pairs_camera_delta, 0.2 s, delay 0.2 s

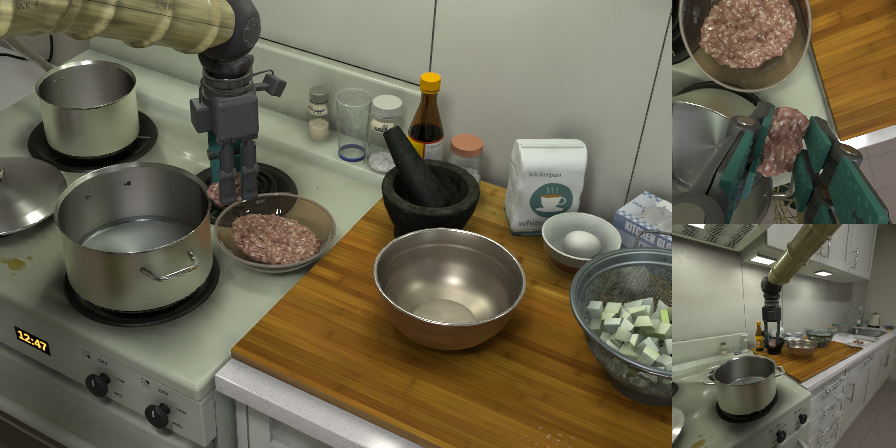R -139 -59 1346, -2 80 60, 38 56 -74, 29. Camera 964, 2 -80 -60

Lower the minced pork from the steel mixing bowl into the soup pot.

position x=-97 y=-7 z=+29 rotation rx=+0.3 ry=-5.9 rz=-4.0 grip=-1
